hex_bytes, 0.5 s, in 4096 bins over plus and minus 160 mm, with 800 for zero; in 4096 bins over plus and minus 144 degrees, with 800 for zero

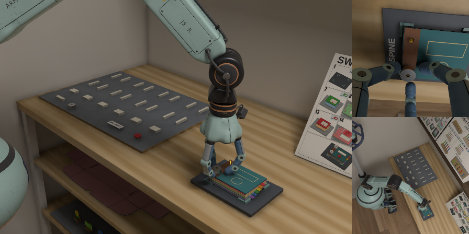R 112 528 794, 0 100 0, 34 0 -94, 34, tips 0 -26 147, 20 13 146, -21 13 146. Base. Camera 580, 1 44 90, 100 -2 0

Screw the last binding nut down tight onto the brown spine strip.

7606B66F07FA8017CFBD28007EE80180C7FE8047F47FE804800800800
